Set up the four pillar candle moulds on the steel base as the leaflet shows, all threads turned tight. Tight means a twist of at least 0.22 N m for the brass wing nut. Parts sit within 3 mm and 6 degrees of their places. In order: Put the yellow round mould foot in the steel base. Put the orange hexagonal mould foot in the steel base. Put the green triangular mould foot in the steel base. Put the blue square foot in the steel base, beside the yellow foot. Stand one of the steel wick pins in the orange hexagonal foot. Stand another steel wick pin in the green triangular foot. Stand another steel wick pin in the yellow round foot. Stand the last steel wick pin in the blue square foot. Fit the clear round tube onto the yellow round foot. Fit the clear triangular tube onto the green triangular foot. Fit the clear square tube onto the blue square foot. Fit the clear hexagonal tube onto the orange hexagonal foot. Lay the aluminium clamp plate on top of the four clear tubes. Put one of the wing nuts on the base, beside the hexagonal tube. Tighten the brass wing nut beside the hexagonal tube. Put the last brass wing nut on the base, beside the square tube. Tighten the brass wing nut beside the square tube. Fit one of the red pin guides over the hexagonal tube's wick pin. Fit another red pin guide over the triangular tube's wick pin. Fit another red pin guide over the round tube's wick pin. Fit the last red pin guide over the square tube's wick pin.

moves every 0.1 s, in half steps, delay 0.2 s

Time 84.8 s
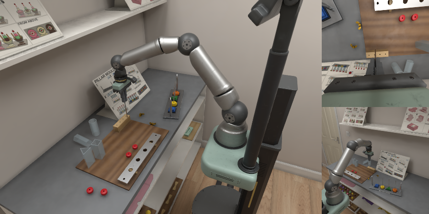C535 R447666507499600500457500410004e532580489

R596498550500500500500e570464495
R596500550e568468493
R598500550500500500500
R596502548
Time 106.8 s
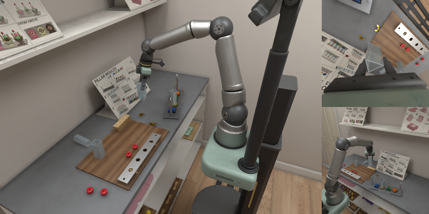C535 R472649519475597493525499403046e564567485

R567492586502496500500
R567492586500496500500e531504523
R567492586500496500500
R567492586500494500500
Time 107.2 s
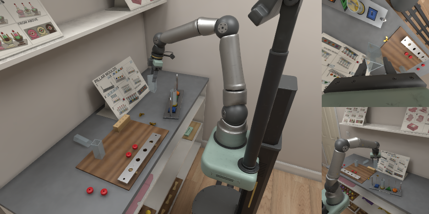C535 R485647535476597493528499404046e570567488

R567492584
R567492586500496500500
R569494585500496500500
R567498584
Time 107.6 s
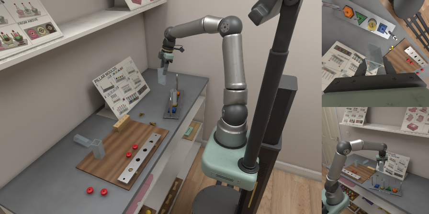C535 R500645554476597491531499405046e575569495

R563506580500498500500
R546516560e520524538
R528524535
R512516515
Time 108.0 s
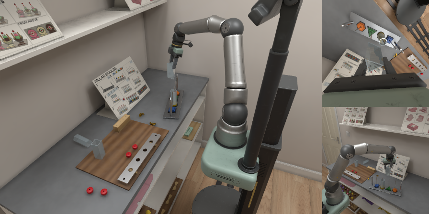C535 R514647570476597490533499406046e580574503

hold
hold
R500500500
hold
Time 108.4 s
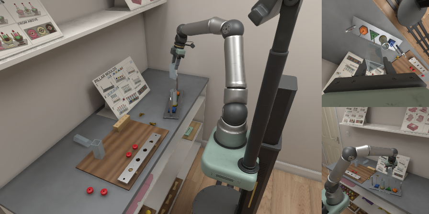C535 R515649572476597491533499406046e581575505

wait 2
R504512496502500500500
R507528493
R506550497
R502570502
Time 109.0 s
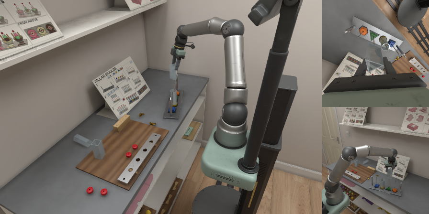C535 R516652571476597492533500406046e581575504

R500584500
R502588500
R500590500
R500588500
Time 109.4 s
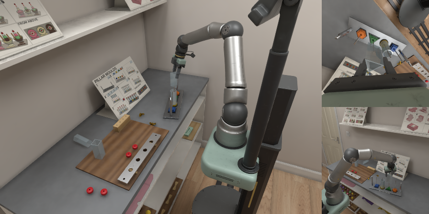C535 R517672571476597491533500406046e581579510

R500570500
R500550500
R502534500
R502524500
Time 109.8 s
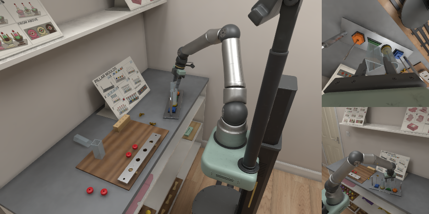C535 R516685571476597492533500406046e581584516

R502512500
hold
hold
R500500500500500498511
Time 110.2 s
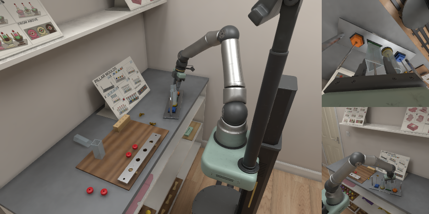C535 R517688571476597492533500406046e581585517

hold
R500500500
hold
R500490500
R500470500
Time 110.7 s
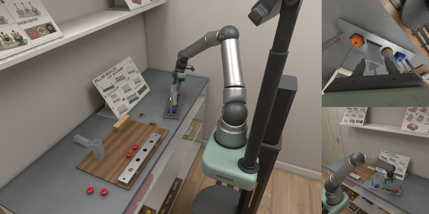C535 R517688571476597491533500406057e580585517

R498444498500502500500
R493418493
R481410476500502500500e500466458
R465422455500506498500
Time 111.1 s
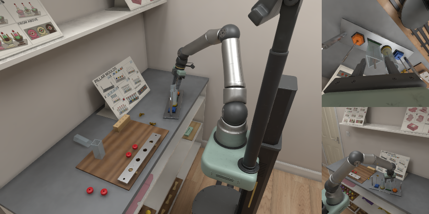C535 R516679571476597492532500405057e580580512

R449450437499510494500
R436480424497510494500
R433500418497510494500
R435508418499512494500
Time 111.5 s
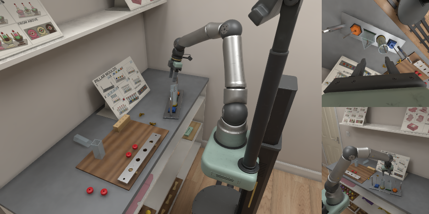C535 R507665560478597493527499404057e576573502

R433508416499512494500
R433508418500512496500
R435510418500512496500
R433510418499512494500
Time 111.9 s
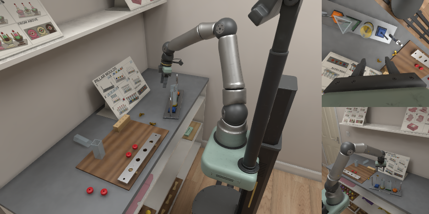C535 R491667540482598494517497402057e567570495

R433510418499512494500
R433510418500512496500e461504490
R435508418500512496500
R433508420499510494500
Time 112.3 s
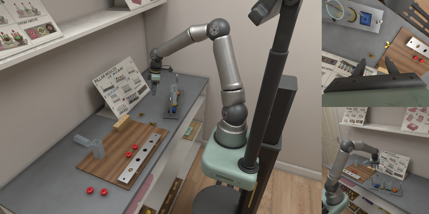C535 R476669522486599496508497400057e558570491

R433510416499510494500
R433510416500512496500
R433508418502512496500
R433508418502512496500
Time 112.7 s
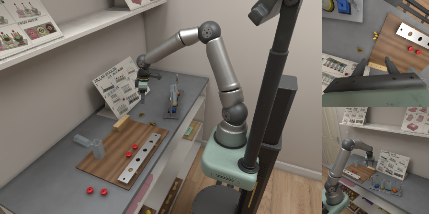C535 R463671506489599496500496400057e546573489

R433508418500512496500
R433510418500512496500
R433510418502512496500
R433508418502512496500e435536477
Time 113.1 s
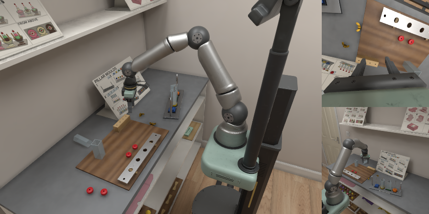C535 R446673487493600498489497401057e533578484

R435508418502512496500
R433510418502512496500
R433510416502512496500
R433510418502512496500
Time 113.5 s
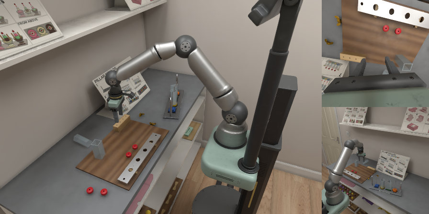C535 R431675469497600499480499402057e518586477

R433512418500510496500
R435518418500508498500
R447526435
R466530459502502500500
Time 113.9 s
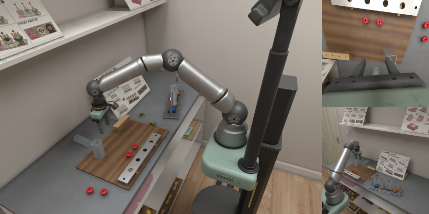C535 R416678451500600500472500404057e503600466

R482524480
hold
hold
R500500502
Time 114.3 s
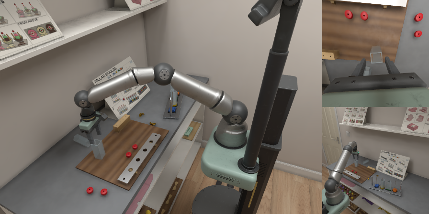C535 R411682445501600501471501404057e498606462

R500502500
hold
hold
hold
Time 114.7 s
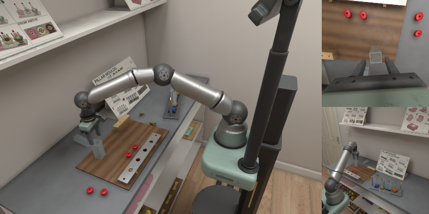C535 R411683445500600501471501404057e498606462

R500522500498500500500
R500546498
R498550500
R500540500
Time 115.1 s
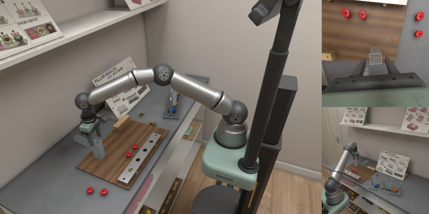C535 R411689445501600500471500404057e497608462

R500522500
hold
hold
R500500500500500500460
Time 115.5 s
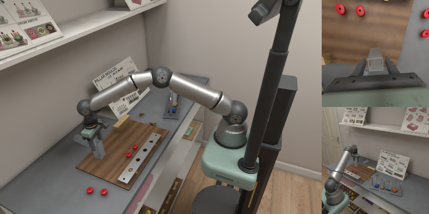C535 R411693445500600500471500404057e496610462

R500500500500500500460
R500500500500500500460
R500500500500500500490
R500500500500500500490
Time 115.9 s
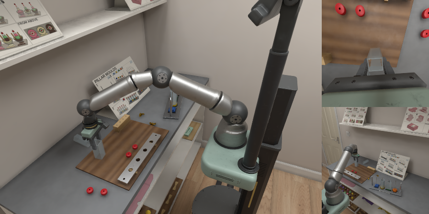C535 R411693445500600500471500404039e496610462

R500500500500500500490
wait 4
R504482504
R513464513
R536450534e536450534
R558448558500498500500e555428549
R572450571e567422549
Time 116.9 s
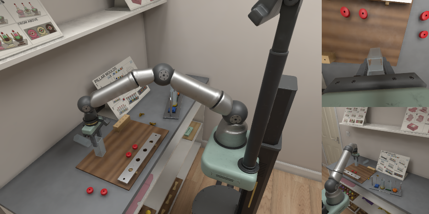C535 R415687448500600500471500404039e500603466

R576454573500498500500e571428543
R576460575
R576464577500498498500
R576466575500496498500
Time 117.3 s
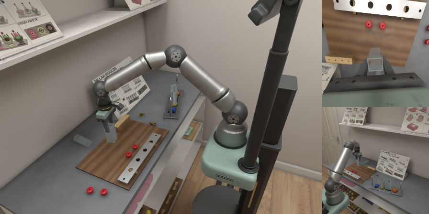C535 R431676464499600500473500404039e516587475

R578466576
R578466576500498498500
R576466577500498498500
R576466577500498500500
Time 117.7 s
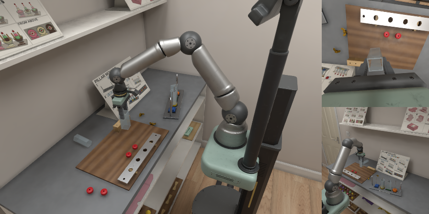C535 R448669480500600500475500403039e532576479

R578466574500498500500
R578468576500498498500
R576468577500498498500
R576466577500498500500
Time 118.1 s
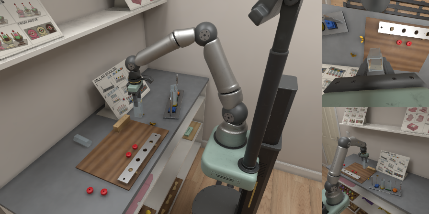C535 R468661499500600499477499403039e548569479

R576466577500496500500
R576468575
R576468575500498498500
R578468576
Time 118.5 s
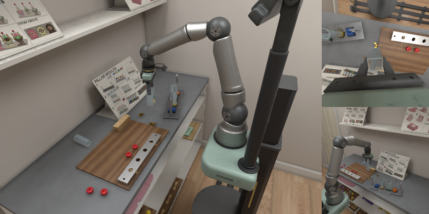C535 R483655513499600499479499402039e559564476

R579472578500498500500
R578476576
R576480573502498500500
R558492558
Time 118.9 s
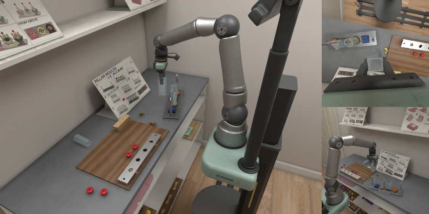C535 R503648532499600499480499402039e566563474

R538506540
R518508518500500498500
hold
R500500500
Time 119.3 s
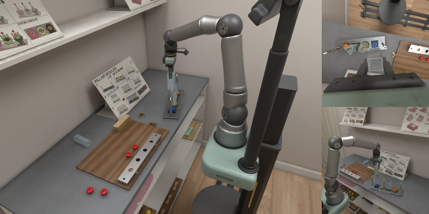C535 R510648539500600499481499402039e568563475

hold
hold
hold
R500516500
R502534500502500502500e505502510
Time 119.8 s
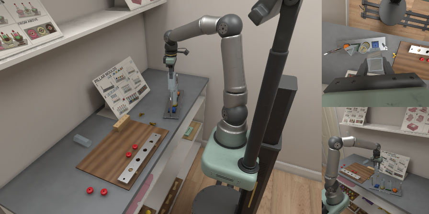C535 R510649539500600500481500402039e568563475

R502556500
R502570500
R498584498
R498588500
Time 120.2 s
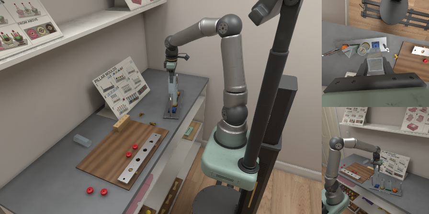C535 R510660539499600500481500402039e568564479

R498590500
R498586500
R498570500
R500550500
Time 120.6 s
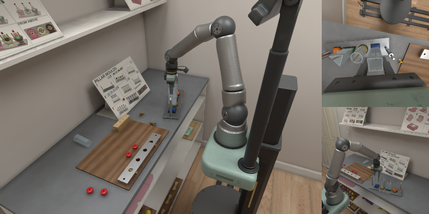C535 R510681539500600500481500402039e563568488

R502534500
R504522500
R502510500
hold
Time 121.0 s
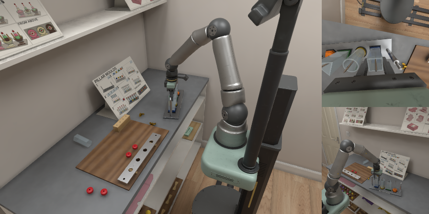C535 R510688539499600500481500402039e561570493

R500502500
hold
R500502500500500500511
hold
hold
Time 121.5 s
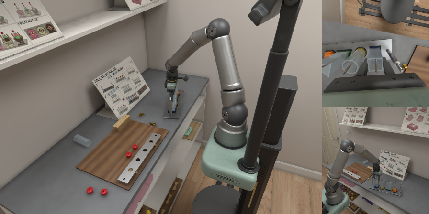C535 R510688539499600500481500402039e561570493

hold
R500496500
R500476500
R498448498500498500514
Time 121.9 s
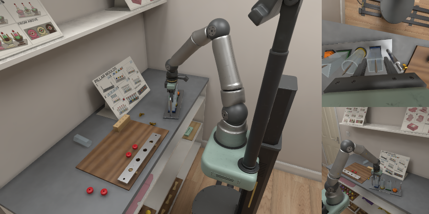C535 R510688539499600500481500402050e561570493

R487420493502490502500
R474406487505482506500
R457426476507472509500
R444460468507466509500
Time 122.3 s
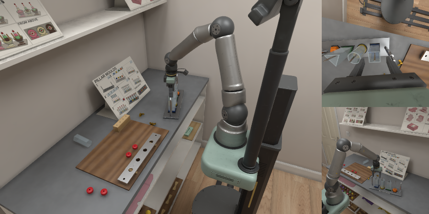C535 R507672538497600502488502401064e565566484

R438490466509462509500
R440504466511462511500
R442510466513462511500
R442512466513462509500
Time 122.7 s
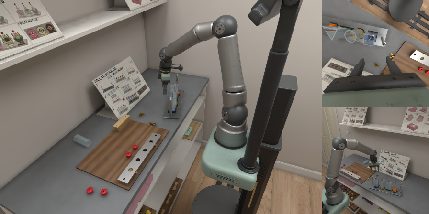C535 R495668531489599508515509402064e564564480

R442514468513462509500
R442514468515462508500
R442514468517462508500
R442514466517462508500
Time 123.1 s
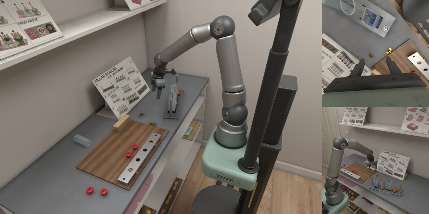C535 R480671523478597514545523414064e561565480

R442514468517464506500e481508510
R442512468519464506500
R442514468519464506500
R444512466521464506500
